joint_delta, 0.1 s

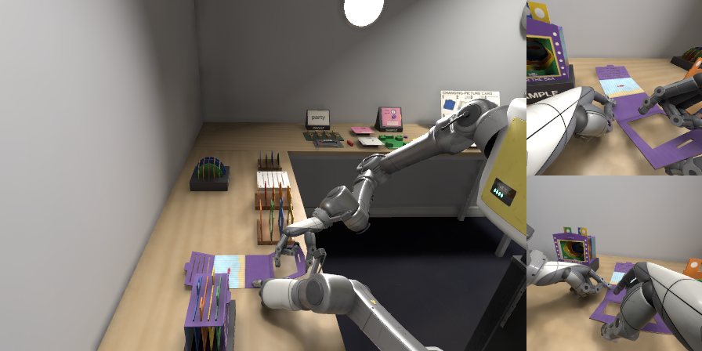R joints 24 43 -55 117 0 -50 96, 597 -93 900, 22 54 -81, 98 -11 19, 39, tips 12 12 134, 16 88 136, 7 47 81, -11 43 72. L joints 44 32 -69 96 28 -40 93, 636 -47 857, -13 -64 -76, -99 8 10, 0, tips 27 -85 103, 33 -115 134, 6 -43 70, -10 -40 64. Torso joints 781. Base. Camera 712 522 1496, -4 -89 -46, -100 4 2

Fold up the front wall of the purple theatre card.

R540506505504540476495499t500501500i500500500m500500500r500500500 L503499497497509499498500t500499500i498495496m500500499r500500500 B500500500
